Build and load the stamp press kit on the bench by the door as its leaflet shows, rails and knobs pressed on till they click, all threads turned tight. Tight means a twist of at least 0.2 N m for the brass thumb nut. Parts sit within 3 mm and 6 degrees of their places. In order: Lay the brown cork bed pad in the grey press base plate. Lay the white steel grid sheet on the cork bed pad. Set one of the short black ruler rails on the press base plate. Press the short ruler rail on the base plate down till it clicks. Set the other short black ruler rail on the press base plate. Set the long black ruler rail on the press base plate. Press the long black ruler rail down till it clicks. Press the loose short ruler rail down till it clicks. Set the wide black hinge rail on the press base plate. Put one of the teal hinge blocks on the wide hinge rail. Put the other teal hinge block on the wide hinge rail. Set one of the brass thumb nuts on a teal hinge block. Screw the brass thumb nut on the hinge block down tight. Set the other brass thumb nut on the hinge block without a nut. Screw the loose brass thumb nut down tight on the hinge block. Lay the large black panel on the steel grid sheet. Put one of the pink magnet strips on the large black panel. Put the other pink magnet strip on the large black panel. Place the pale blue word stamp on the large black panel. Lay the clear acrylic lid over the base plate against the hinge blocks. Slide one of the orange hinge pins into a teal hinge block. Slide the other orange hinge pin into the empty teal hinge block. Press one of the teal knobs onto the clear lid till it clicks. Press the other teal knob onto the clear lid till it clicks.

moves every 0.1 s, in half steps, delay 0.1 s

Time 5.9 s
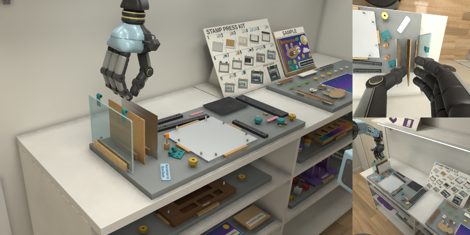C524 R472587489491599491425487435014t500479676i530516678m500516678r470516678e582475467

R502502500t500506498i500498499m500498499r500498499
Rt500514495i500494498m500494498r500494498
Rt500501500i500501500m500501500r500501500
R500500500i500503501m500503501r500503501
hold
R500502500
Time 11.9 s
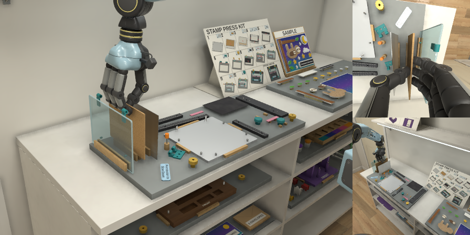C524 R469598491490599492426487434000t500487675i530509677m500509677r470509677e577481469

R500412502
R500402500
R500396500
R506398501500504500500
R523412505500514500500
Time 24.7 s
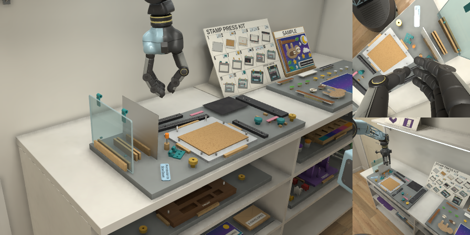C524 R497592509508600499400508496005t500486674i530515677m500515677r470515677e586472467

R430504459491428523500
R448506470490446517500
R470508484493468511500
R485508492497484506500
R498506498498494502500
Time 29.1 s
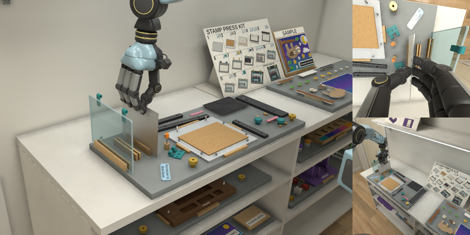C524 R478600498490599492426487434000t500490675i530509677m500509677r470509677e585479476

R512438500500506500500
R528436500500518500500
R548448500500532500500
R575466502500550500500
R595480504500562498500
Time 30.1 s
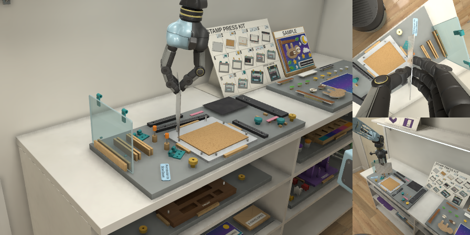C524 R509585499487599500401487499000t500490675i530509677m500509677r470509677e607455458

R611498504500574498500
R609500504500572498500
R603506501499568496500
R585520503499558496500
R565536502500544498500
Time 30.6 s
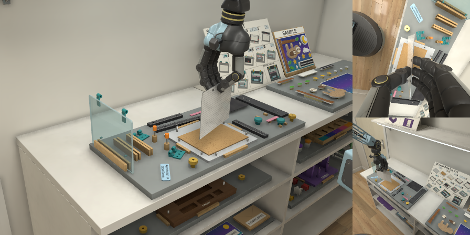C524 R536586500489599508420487558000t500490675i530509677m500509677r470509677e619446444

R538548501500526498500
R520548499500512498500
R506536501500504498500
R500522500
R500508500
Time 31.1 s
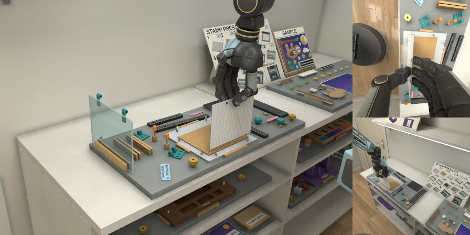C524 R546596500492599509435488575000t500490675i530509677m500509677r470509677e617446445

hold
hold
hold
hold
R498500500500498502500
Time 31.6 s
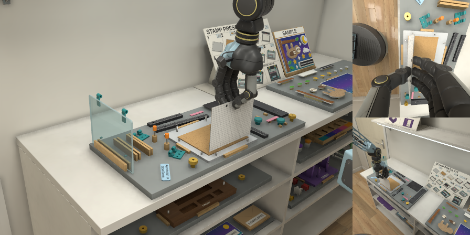C524 R546598501492599509435488575000t500490675i530509677m500509677r470509677e616447446

R496502501
R498502498500498500500
hold
hold
hold
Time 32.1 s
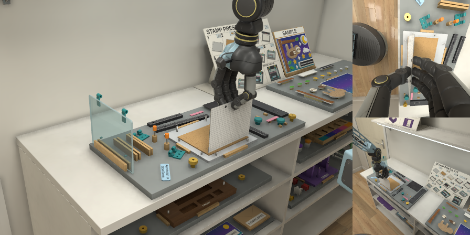C524 R545598500492599509434488574000t500490675i530509677m500509677r470509677e616447446

hold
hold
R502500502
R502504502
R502506502
R502506500
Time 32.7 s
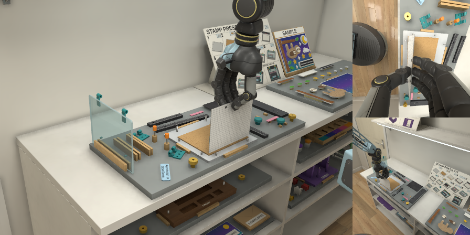C524 R545599501492599509434488574000t500490675i530509677m500509677r470509677e616447446

R500504500
R500504500
R500498500
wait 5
R498498500
R491500509493500495500t500516492i500491496m500492497r500492497
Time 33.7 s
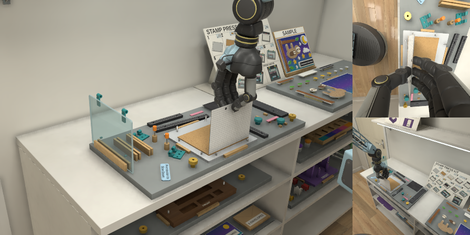C524 R546600501492599509434488574000t500490675i530509677m500509677r470509677e615448447

R482502520486500488500t500513494i500492497m500494498r500493498
R469508538475500479500t500511495i500493497m500495498r500494498
R460512548468500472500t500509496i500494498m500496499e424566580
R458520548466500470500i500495498r500495499e412580586
R459524544468500472500t500508497m500497499
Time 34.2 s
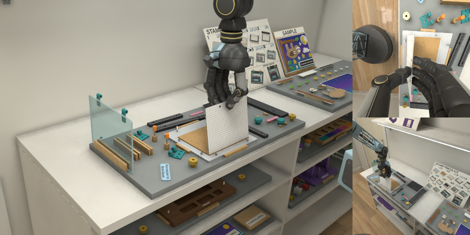C524 R540601507505600495434507574000t500490675i530509677m500509677r470509678e606455458

R465526539470500474500t500507497i500495498
R467530539470500474500r500495498
R467534539471500476500t500507497i500496498r500496498
R468538536473502477500
R472538534475502477500t500506497
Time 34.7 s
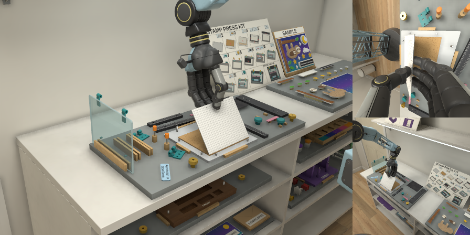C524 R533606515526592471438538569000t500489675i530510678m500510678r470509679e587479478

R474540530477500479500
R475542527477500481500
R477544525480500482500
R479550525480500482500
R481552523482500484500
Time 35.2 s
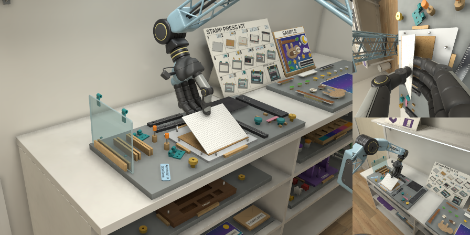C524 R526617523542577452449564558000t500489675i530510678m500510678r470510678e573508491

R488546516487500490500
R493534511493500493500
R497516504
hold
hold
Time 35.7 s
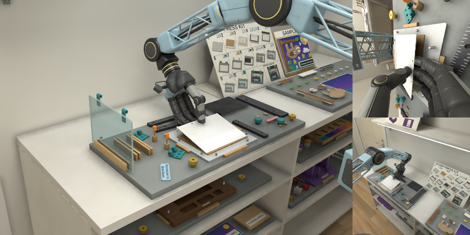C524 R523626527549567444456574550000t500489675i530511678m500511678r470510679e567531497

R502498498500500502500
hold
hold
hold
hold
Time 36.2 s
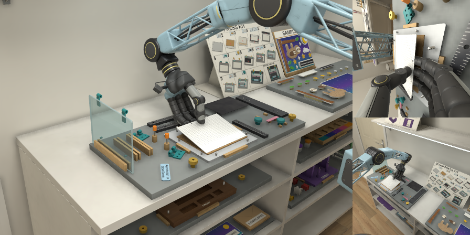C524 R523626527549567444455574550000t500489675i530511678m500511678r470510679e567530497

Rt500505498
R500502500
hold
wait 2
R502500500507500507500t500504499i500496499m500497499r500496499
R504500499516500512500t500501500i500499500m500499500r500499500
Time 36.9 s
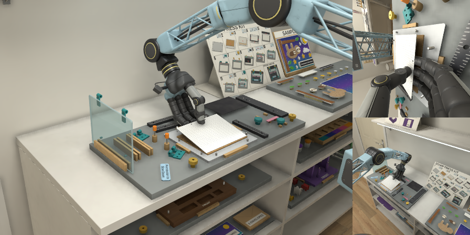C524 R522627527549568444455574551000t500489675i530511678m500511678r470510679e567530497

R504498498523500519500t500499500i500500499m500501500r500501500
R502500498527500523500i500500499
R500502500527500525500t500499500i500500499m500500499r500500499
R500502500527502525500t500498500i500500499m500500499r500501499
R500502500527500525500t500496500i500502499m500502499r500503499
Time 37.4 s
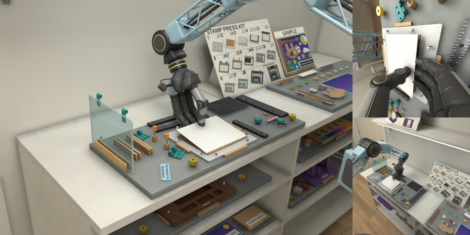C524 R523628527536584459445554563003t500488675i530514679m500514679r470513679e572511492

R500502502529500524500t500491501i500505499m500505499r500507499
R498504502529500524500t500490501i500505498m500505498r500506498
R498502502529500524500t500491501r500504498
R498500502527500525500t500497501i500501500m500501500
R498502502525500523500t500501501i500499501r500500501
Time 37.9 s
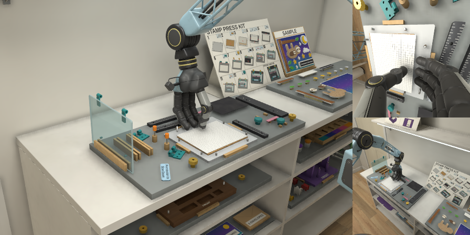C524 R522628528518596480437526573019t500477675i530520677m500520677r470520677e579492484

R498502502518500516500t500502500m500499501r500498501
R500500500t500502500
hold
hold
hold
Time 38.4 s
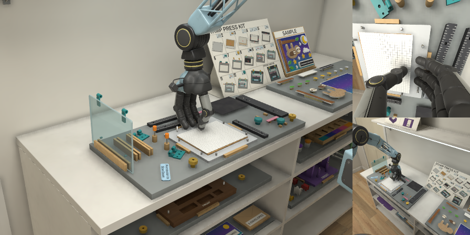C524 R521629528509599490435513575016t500479676i530519678m500519678r470519678e582484480

hold
hold
R502498498491500493500
R503496494482500486500
R503496494475500481500
R503496494477500481500
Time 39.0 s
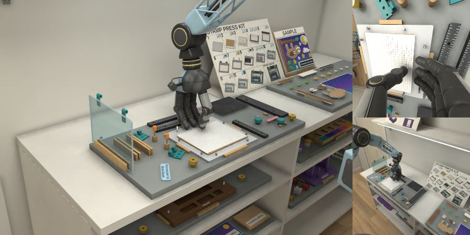C524 R522628527515597483436522573016t500479676i530519678m500519678r470519678e581487482

R503498496484500488500
R501500496
R503500496
R503498496
R503500496
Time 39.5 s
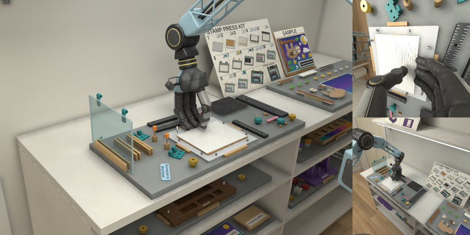C524 R523628526521594474438533571016t500479676i530519678m500519678r470519678e579493485

hold
R501500496
hold
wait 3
R502500498
R504500498
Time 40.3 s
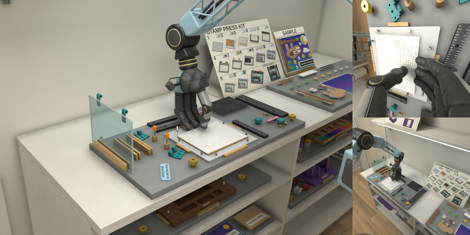C524 R523628525521594474438533571016t500479676i530519678m500519678r470519678e579493485

Rm500499499r500500499
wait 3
Rm500501501r500500501
hold
hold
R498494502
R498488502
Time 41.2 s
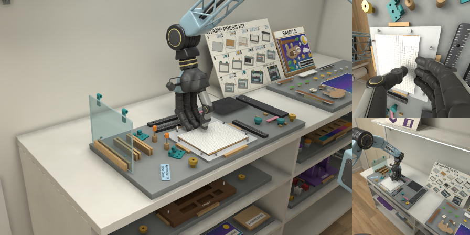C524 R523628525521594474438533571016t500479676i530519678m500519678r470519678e579492485

R497470504
R498458502
R498456502
R500466500
R500480500
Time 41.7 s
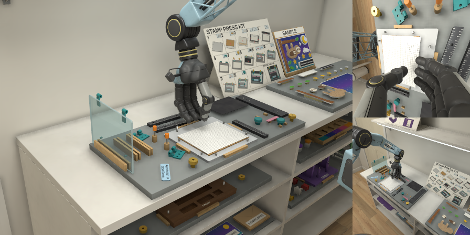C524 R523620526521594475438533571016t500479676i530519678m500519678r470519678e581489483

hold
hold
hold
Rt500496502i500505502m500503501r500505502
Rt500479506i500522505m500520505r500532506
Rt500459507i500571499m500546506r500568500
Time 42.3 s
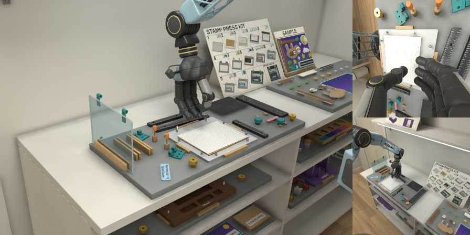C524 R523618526521594474438533571019t500478677i530521679m500520679r470521679e581488483

Rt500441502i500584489m500557501r500592481
Rt500446496i500572481m500554495r500575475
Ri500539483m500533493
Rt500478493i500516490r500518487
Ri500515489r500507494
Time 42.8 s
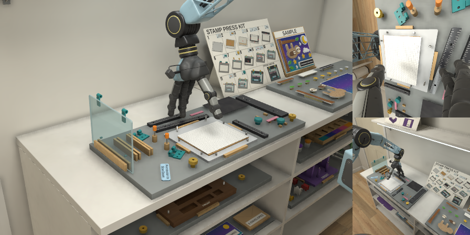C524 R523618526521594474438533571149t500415679i530613666m500588679r470619662e581488483

Rt500495497i500507494
R498500502t500501499i500510492m500497500
R491500507502500502500t500506500m500493500r500501499
R477500513507502505500t500509500m500491500
R462500521511502509500t500511499m500490499
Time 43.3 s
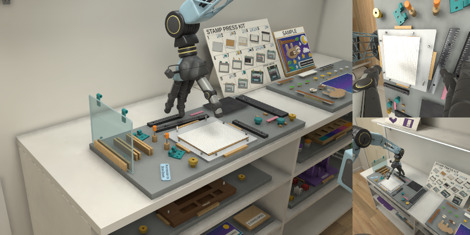C524 R522618527521595475438532571149t500412676i530623658m500585679r470624657e581488483

R451500529513502510500t500510499m500490499
R440500536516502512500t500508499m500489499
R434502539518502514500t500507500m500489500
R434506539520504516500t500506500m500489500
R438512536518504516500t500507500m500489500
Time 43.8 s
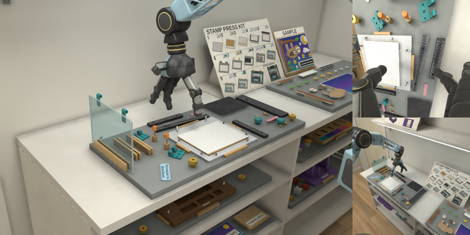C524 R508619535511599487437517576120t500425676i530625657m500568678r470624657e578491482

R442520536518502514500t500507500m500489500
R452522530516502512500t500508500m500489500
R465520523511502509500t500508500m500488501
R477514513507502507500t500509500m500488498
R489508507t500509500m500488493
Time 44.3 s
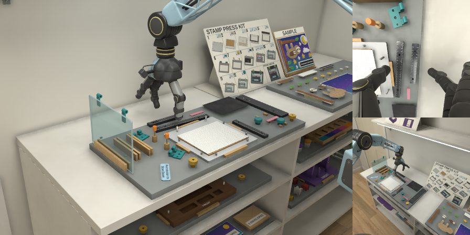C524 R495623542502600498438502578094t500435676i530625657m500552678r470624657e573496481

Rt500509500m500488488
R500500500t500509500m500489485
Rt500509499m500490488
R500502500t500509498m500490493
Rt500510493m500490498
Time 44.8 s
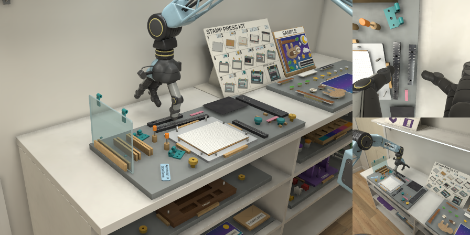C524 R494624543500600500438501578063t500447676i530625657m500533661r470624657e572497481

Rt500511488m500490499
Rt500511485m500489500
Rt500511487m500495500
R502502500t500510492m500495500
Rt500508497
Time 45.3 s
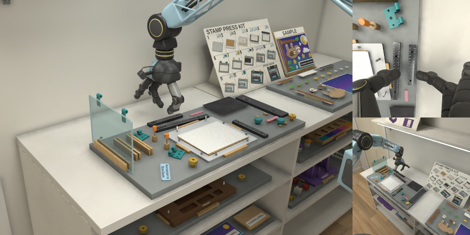C524 R494624543500600500438500578033t500464659i530625657m500520660r470624657e572497481

Rt500506500
R500500500t500505501
Rt500507500
Rt500506500
R500502500t500505500
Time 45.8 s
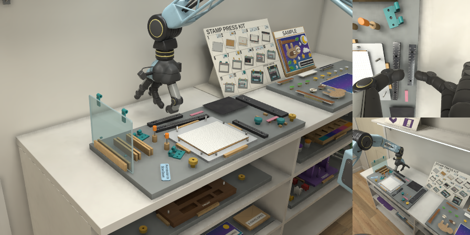C524 R494625543500600500438500578021t500473658i530625657m500518660r470624657e572497482

Rt500505500
Rt500500499m500498499
Rt500502499i500497503m500495498r500496503
Rt500502500i500500499m500500501r500501500
R500502500t500502500i500499500m500499500r500500501
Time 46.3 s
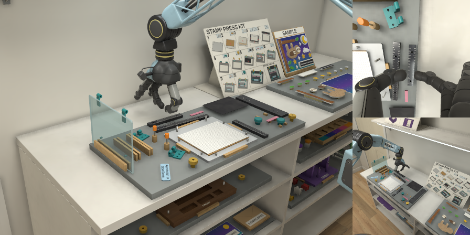C524 R494625543500600500438500578015t500477657i530624658m500516659r470623658e572497482

Ri500502498m500503501r500502498
Rt500501500
hold
R502500500
Rr500503497
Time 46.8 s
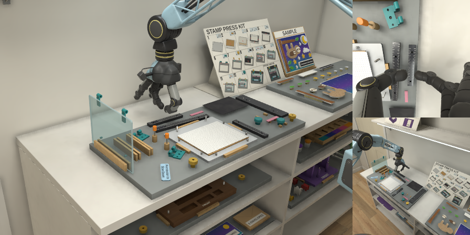C524 R494625543500600500438500578015t500479658i530625656m500518660r470620661e572497482

R500502500r500503497
Rr500503497
Rr500503497
Rr500503497
R502500500
R502502500
hold
